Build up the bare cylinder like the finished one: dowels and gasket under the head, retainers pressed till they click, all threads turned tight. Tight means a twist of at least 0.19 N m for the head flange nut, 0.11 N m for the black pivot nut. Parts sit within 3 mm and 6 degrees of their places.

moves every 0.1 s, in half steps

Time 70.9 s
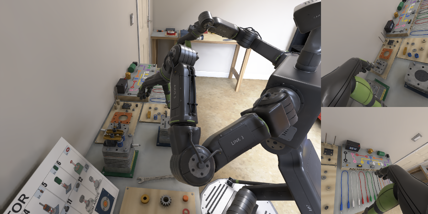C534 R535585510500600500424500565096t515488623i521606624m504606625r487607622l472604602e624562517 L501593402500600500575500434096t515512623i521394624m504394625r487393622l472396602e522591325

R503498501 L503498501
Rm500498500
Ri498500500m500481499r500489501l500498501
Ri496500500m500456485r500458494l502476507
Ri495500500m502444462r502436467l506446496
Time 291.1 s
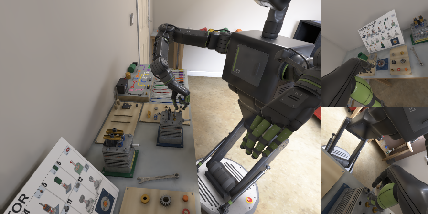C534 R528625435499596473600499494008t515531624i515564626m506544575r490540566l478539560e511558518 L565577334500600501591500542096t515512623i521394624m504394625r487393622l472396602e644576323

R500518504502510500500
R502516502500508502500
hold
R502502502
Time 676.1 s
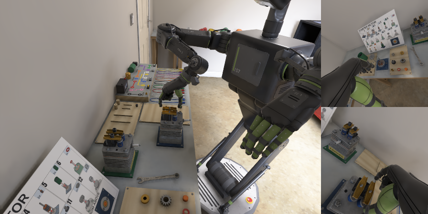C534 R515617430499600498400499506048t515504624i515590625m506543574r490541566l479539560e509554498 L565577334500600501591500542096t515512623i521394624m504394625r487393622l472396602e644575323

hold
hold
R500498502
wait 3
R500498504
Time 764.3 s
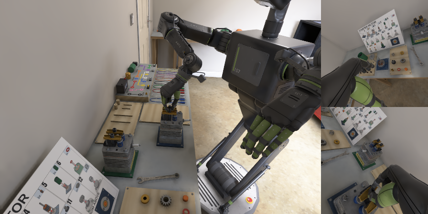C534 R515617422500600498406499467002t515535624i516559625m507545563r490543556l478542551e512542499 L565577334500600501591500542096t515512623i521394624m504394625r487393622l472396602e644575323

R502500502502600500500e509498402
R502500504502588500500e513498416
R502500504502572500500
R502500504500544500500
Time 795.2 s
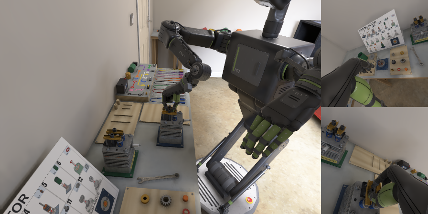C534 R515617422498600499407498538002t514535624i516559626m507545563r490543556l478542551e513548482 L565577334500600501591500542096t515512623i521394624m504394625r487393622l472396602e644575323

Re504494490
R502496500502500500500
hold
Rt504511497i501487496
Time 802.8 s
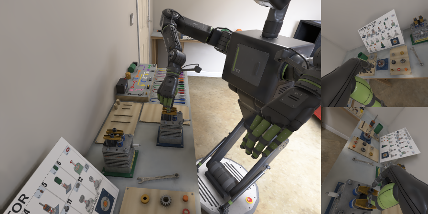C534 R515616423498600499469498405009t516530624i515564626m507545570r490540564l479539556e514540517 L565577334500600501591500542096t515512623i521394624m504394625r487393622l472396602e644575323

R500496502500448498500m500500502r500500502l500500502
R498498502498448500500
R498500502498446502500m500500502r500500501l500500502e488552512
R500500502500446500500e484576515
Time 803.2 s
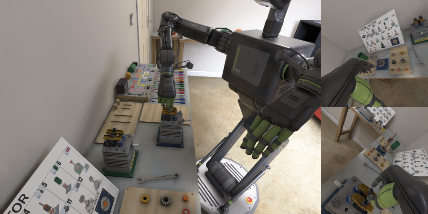C534 R514616422499600498508498400010t515530625i515564626m507544572r490540565l478539559e514544520 L565577334500600501591500542096t515512623i521394624m504394625r487393622l472396602e644575323

R500502504502446500500e486580504
R502502502500432502500m500499501e486590486
R502502502500414500500
R500502502502404500500
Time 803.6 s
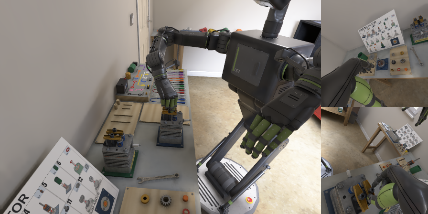C534 R514617423500600499559499419009t515530625i515564626m507543574r490540566l478539559e511561516 L565577335500600501591500542096t515512623i521394624m504394625r487393622l472396602e644575323

R500500500500398500500m499500501
R502500500500404500500
R502498502500420502500
R502498502500448502500
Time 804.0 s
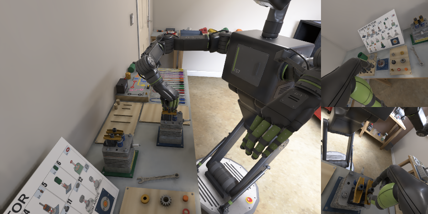C534 R514617422500600499596499471009t515530625i515564626m506543574r490540566l478539559e509566499 L565577334500600501591500542096t515512623i521394624m504394625r487393622l472396602e644575323

R500498504500476500500
hold
R500498504
Rt500502500i500497500
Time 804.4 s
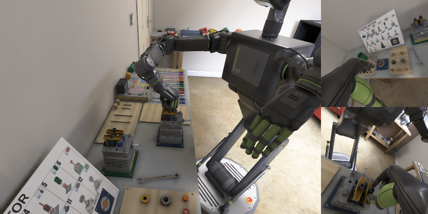C534 R514617422501600499597499477009t515530625i515564626m506543574r490540566l478539559e509566496 L565577335500600501591500542096t515512623i521394624m504394625r487393622l472396602e644575323

R502498502500502502500t500506500i501494500
Ri501493500
R502498504500502500500t500506500i501493500
R500500504500502500500t500502499i500496499
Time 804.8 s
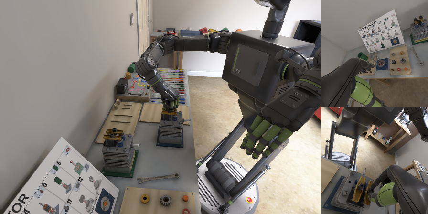C534 R514617422500600499597499475003t515534625i516560627m506543574r490540566l478539559e509566497 L565577334500600501591500542096t515512623i521394624m504394625r487393622l472396602e644575323

R500500504500518500500t500507497i501491497m500500499r500500499l501500499e498492512
R500500504500544500500t501513495i502486494m501500497r500500497l501500497
R500500504500572502500t502515495i503484494
R500500504500592502500m500500497r500500497
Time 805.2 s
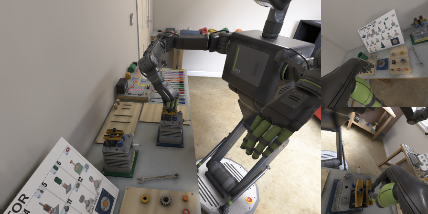C534 R514617422499600500580501440001t514535624i516559626m507544572r490540563l479539557e509565505 L565577334500600501591500542096t515512623i521394624m504394625r487393622l472396602e644575323

R500498506498598500500m500500497r500500497l501501498e511480582
R502498506496594500500m500500497l501501498
R502498504498586500500m500500497r500500497l501501498e512456548
R502498504498576500500m500500497r500500497l500500498 Le498502500
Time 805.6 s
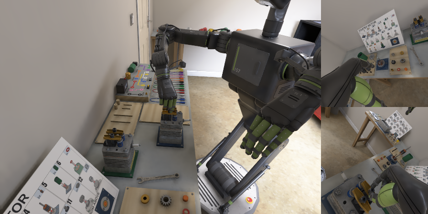C534 R514617422499600499525500403001t514536624i517559626m506544568r490540560l479540554e511559520 L565577334500600501591500542096t515512623i521394624m504394625r487393622l472396602e644575323

R502500504498568500500e509458516
R502498504498564500500t504514495m500500497r500501497l500500498e508454506
R502498504498562500500
R502500504498564500500m500500497l500501499
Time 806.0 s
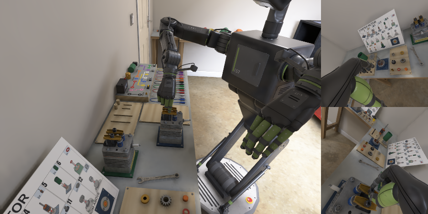C534 R514617422498600498478498403001t514536624i517559626m506544565r491541557l479540552e513550521 L565577334500600501591500542096t515512623i521394624m504394625r487393622l472396602e644576323

R502500504500564500500
R504498502500572500500t504513496m500501498r499501499l500501499
R504498502500584500500
R504498502498596500500e486500424
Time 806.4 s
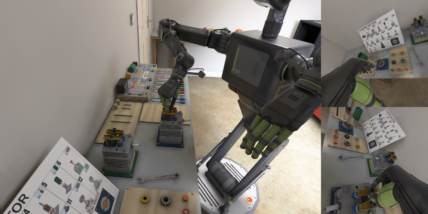C534 R514617422498600499428498430002t515535624i517559626m506545563r490542556l478541551e511551515 L565577334500600501591500542096t515512623i521394624m504394625r487393622l472396602e643576323

R504500502498602500500r500502499l500501500
R504498500500606500500e494502388
R504498500500604500500
R504498500500600500500t504514495e509504398
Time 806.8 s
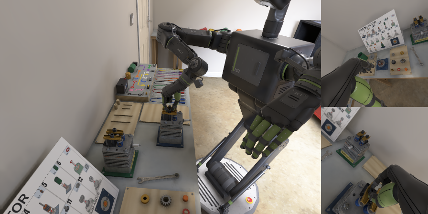C534 R515617422498600498400498501002t515535624i517559626m506545563r490543556l478542551e510552494 L565577334500600501591500542096t515512623i521394624m504394625r487393622l472396602e644575323

R504498500502586500500e517478411
R504498500502564500500e520466431
R504496500500534500500
hold
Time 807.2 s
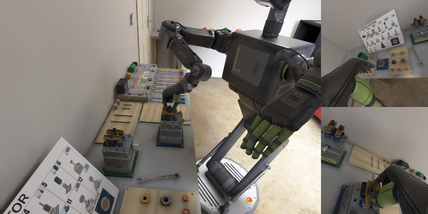C534 R515617422497600500408497539002t515535624i517559626m506545563r490543556l478542551e513548481 L565577334500600501591500542096t515512623i521394624m504394625r487393622l472396602e644575323

Rt506514495i501485494
hold
R502498500500498498500t503509498i501491497
R502498500500492500500t499501500i501498500
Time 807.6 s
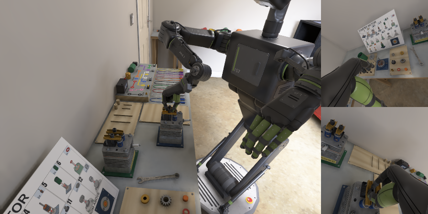C534 R515617422497600500407498538002t516535624i516559626m506545563r490543556l478542551e513548481 L565577334500600501591500542096t515512623i521394624m504394625r487393622l472396602e644575323

R502498502500480500500t498498500i501501500
R502498502500458498500t499496500i501503500e497482530
R502498502500436498500t499496500i500503500
R502498504502414500500i500502500
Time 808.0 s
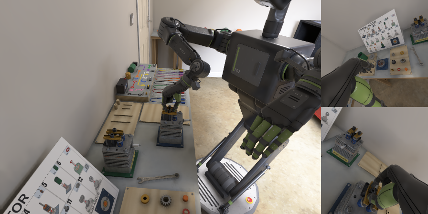C534 R515617422498600499400498501008t515531624i516563626m506545563r490543556l478542551e512545487 L565577334500600501591500542096t515512623i521394624m504394625r487393622l472396602e644575323

R500498506502402500500e493492594
R500496506500396500500i500501500m500500502r500499502l500499501
R500494504500396500500i499501499m500497504r500496503l501498505e505496602
R500494504500398500500i499500499m500499507r500499505l500499503
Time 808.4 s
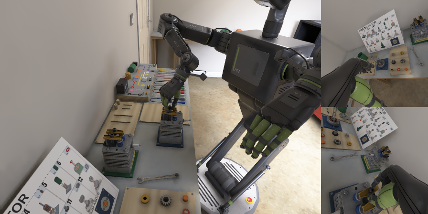C534 R515617422498600499428498431008t514530624i516564626m507543566r490541558l478540554e512544508 L565577335500600501591500542096t515512623i521394624m504394625r487393622l472396602e644575323

R498494504500406498500m500500504r500499504l501499506e514486570
R498496502500424498500m500500503r500500506l500499504e513476538
R498494500498438500500t501499500m500500502r500499505
R500496502500444500500r500499503
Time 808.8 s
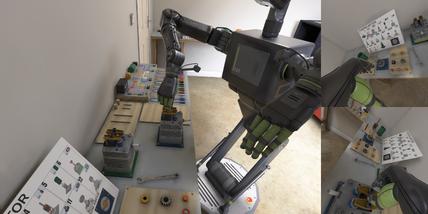C534 R515616422498600499475498403009t515530624i516564625m507543570r490540565l478539558e514540518 L565577334500600501591500542096t515512623i521394624m504394625r487393622l472396602e644575323

R498498502500446500500m500500502r500500502l501500501
R498500502500446500500m500500502e492540510
R500500502500446500500m500500502e484578515
R502500504500444500500m500500502e486582508
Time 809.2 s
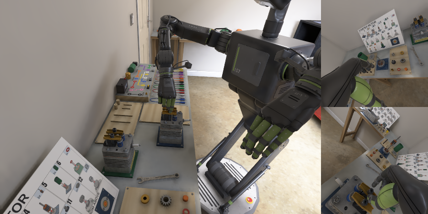C534 R514616422499600499515499401009t515530624i516564625m507543572r490540566l479539559e513548520 L565577334500600501591500542096t515512623i521394624m504394625r487393622l472396602e644575323

R500500504500432500500m500500502e486590488
R502502502502418500500e485586466
R500502502500406500500m499501501
R500502500500398500500
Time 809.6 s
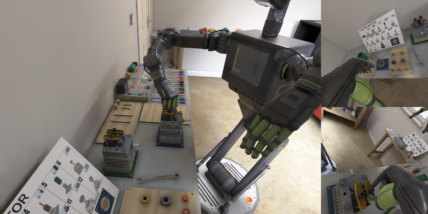C534 R514617422500600499570499429009t515530624i516564625m506543574r490540566l479539559e510564513 L565577335500600501591500542096t515512623i521394624m504394625r487393622l472396602e644575323

R502498500500402500500e491512410
R502498500500416500500
R500498502500440502500
R502498504502470502500
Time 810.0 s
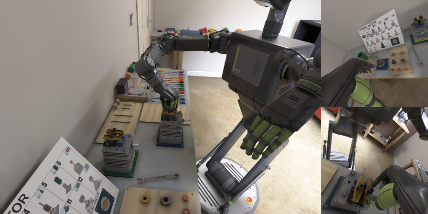C534 R514617422500600499597499475009t515530624i516564625m506544574r490540566l479539559e509566497 L565577334500600501591500542096t515512623i521394624m504394625r487393622l472396602e644575323

hold
hold
hold
R500500502498520500500t500505500i500496500
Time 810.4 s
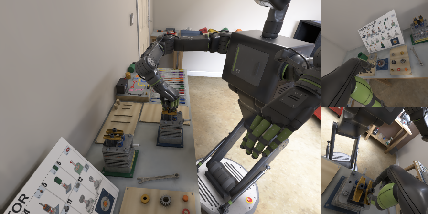C534 R514617422500600500597500475009t515530624i516564625m506544574r490540566l479539559e509566496 L565577334500600501591500542096t515512623i521394624m504394625r487393622l472396602e644575323

R500500502498536500500
R500498504498528500500i500495500
R500498504500514500500t499504500i500495500e500494512
R500498504500528500500t500502500i500500499
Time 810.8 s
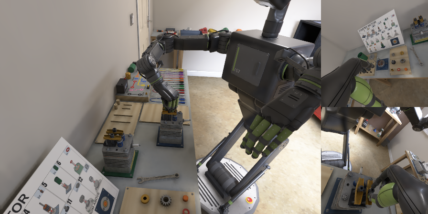C534 R514617422500600499590500456003t515534625i515560626m506544574r490540566l479539559e509566502 L565577335500600501591500542096t515512623i521394624m504394625r487393622l472396602e644575323

R500498502500554500500t501504498i501494498
R502500504498578500500t501510496i502489496m500500497r500500497l500500498e506488570
R502500506498590500500t501514495i502485495
R502498506498588500500t502513496r500500497l501500497
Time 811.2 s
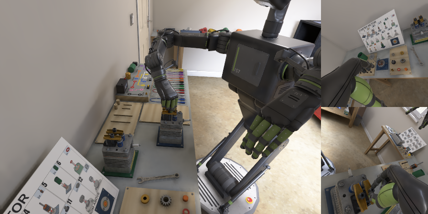C534 R514617422500600499550499414001t514536624i516560625m506544572r490540563l479539557e510563515 L565577334500600501591500542096t515512623i521394624m504394625r487393622l472396602e644575323

R502498504498582500500m501500497r500500497e511456544
R502498502498576500500r500500497l501500498
R502498502498568500500m500500497r500500497l500500498
R502498504500564500500i502487496m500500497r500500497l500500498e506456502
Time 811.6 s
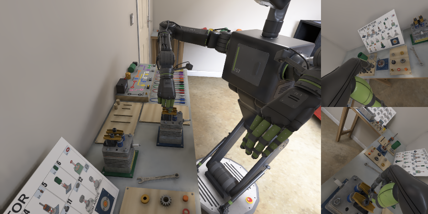C534 R514617422499600498498498400002t515535624i516559625m506544569r491540560l479540555e512555522 L565577334500600501591500542096t515512623i521394624m504394625r487393622l472396602e644575323

R502498504500564500500
R502498504500566500500m500500497r500501497l500501498
R502498502500570500500
R502498502500578500500m500500497l500501498
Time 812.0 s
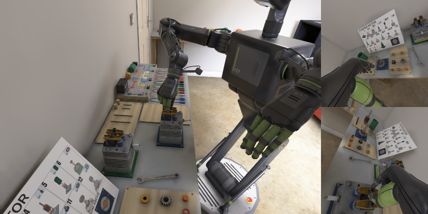C534 R514617422499600499450498414002t515535624i516559625m507544565r491541557l479540552e512551520 L565577334500600501591500542096t515512623i521394624m504394625r487393622l472396602e644575323

R502498502498588500500
R504498502498598500500m500501498r499501499l500501499e487504414
R504498500500600500500
R502498500502602500500e496502390
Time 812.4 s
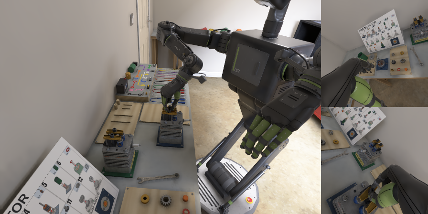C534 R515617422498600498405498468002t514535624i516559625m507545563r490542556l478541551e510552504 L565577335500600501591500542096t515512623i521394624m504394625r487393622l472396602e644575323

R502498500502602500500t503513496i502487495m500500499r500502499
R504498500502594500500e511488404
R504498500500580500500e519458417
R502496500500558500500e520456439
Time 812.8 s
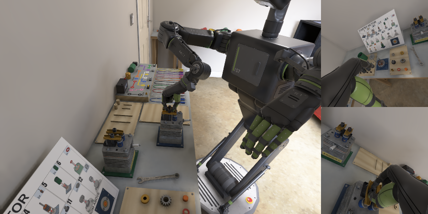C534 R515617422498600499405498531002t514535624i516559625m507545563r490543556l478542551e512549484 L565577334500600501591500542096t515512623i521394624m504394625r487393622l472396602e644575323

R502496502502530500500
hold
hold
R502496502500494500500t504510497i502489497
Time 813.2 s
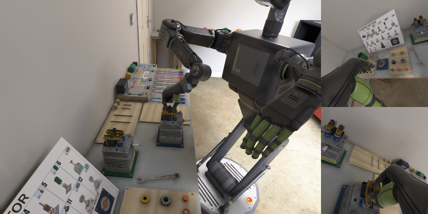C534 R515617422498600500407498538002t514535624i516559625m507545562r490543556l478542551e513546481 L565577334500600501591500542096t515512623i521394624m504394625r487393622l472396602e644575323

R502498502500484500500t501504499i500496499
R502498502500466500500t500499500i500501500
R500498502500444500500t499497500i499503500
R500498502500420500500t500496500e494486564
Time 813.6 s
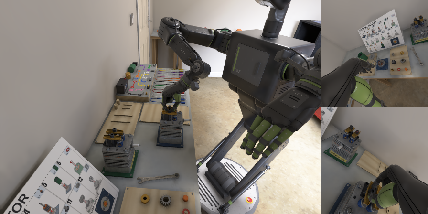C534 R515617422497600499400498505006t514533624i515562626m507545562r490543556l478542551e512545486 L565577334500600501591500542096t515512623i521394624m504394625r487393622l472396602e644575323

R500498504502406498500
R500496506502400498500t500499500i500501500e497492600
R500496506500396500500t500499500m500499504r500498504l500499501
R500494504498398500500t500499500l500498505e509500596
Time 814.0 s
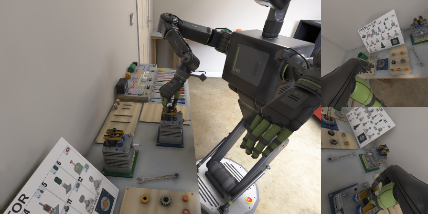C534 R515617422498600499424498435008t515531624i515563626m507544564r490542558l478541552e512543507 L565577335500600501591500542096t515512623i521394624m504394625r487393622l472396602e644575323

R500496504500402498500m500499508r500498507l500499504e514484574
R500494504500418500500m500500505l500499503e515476546
R500494502498436500500l500500502
R500496502498446498500m500500502r500500502
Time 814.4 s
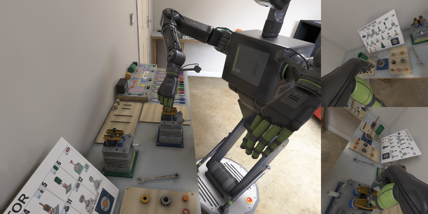C534 R515616422499600498472498404008t515531624i515564626m507544570r490541563l478540556e514540517 L565577334500600501591500542096t515512623i521394624m504394625r487393622l472396602e644575323

R498496502500448500500m499500502r500500502l501500502
R498498502500448500500r500500502e494524506
R500500502500446500500m500500502r500500502l500500502e486562512
R500502504500446500500m500500502l500500502e484580511
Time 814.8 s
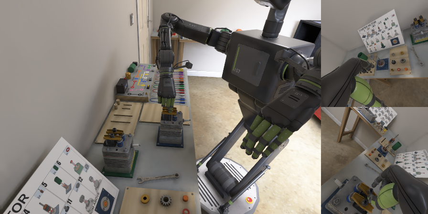C534 R514616422499600498511499401008t515530624i515564626m506544572r490541566l478540558e514545520 L565577334500600501591500542096t515512623i521394624m504394625r487393622l472396602e644575323

R500502504500442500500m500500502e486582500
R500500502500426502500e485590480
R502502502500412502500
R502502502500402500500
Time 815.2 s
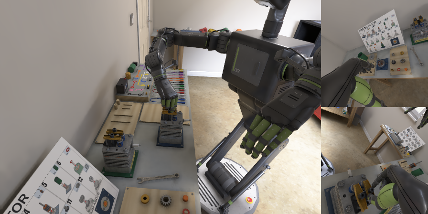C534 R514617423500600499563499422008t515530624i515564626m506544574r490541566l478540559e510562516 L565577335500600501591500542096t515512623i521394624m504394625r487393622l472396602e644575323

R502500500500398500500
R502500500500408500500
R500498502500426502500e498502424
R500498504502456502500
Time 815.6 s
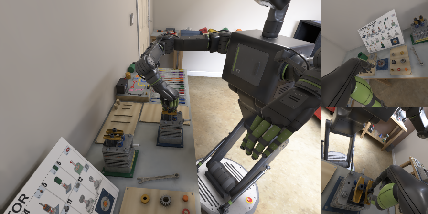C534 R514617422501600499596499473008t515530624i515564626m506544574r490541566l478540559e509566499 L565577334500600501591500542096t515512623i521394624m504394625r487393622l472396602e644575323

hold
hold
R500498504
hold
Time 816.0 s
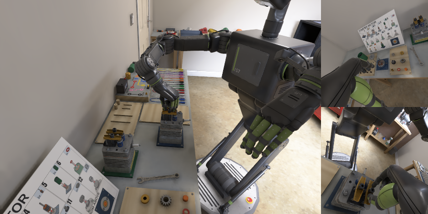C534 R514617422500600500597500476008t515530624i515564626m506544574r490541566l478540559e509566496 L565577335500600501591500542096t515512623i521394624m504394625r487393622l472396602e644575323

hold
R502498500498498500500t500504501i500494500
R502498502498496500500
R502498502500496500500t500505500i501493500
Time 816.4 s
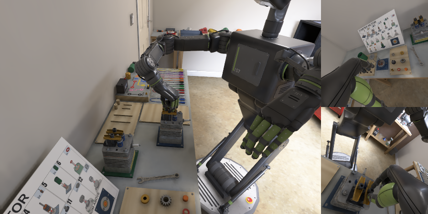C534 R514617422500600499597499478004t515533625i515560626m506544574r490541566l478540559e509566496 L565577334500600501591500542096t515512623i521394624m504394625r487393622l472396602e644575323

R500498502500502500500t500506499i500499499
R500498504500526500500t500504499i501494499
R500500504500556500500t501509497i502489496m500500499r500500498l501500499e500496554
R500500504498582500500t502514495i503484494m500500497r500500497l501500497
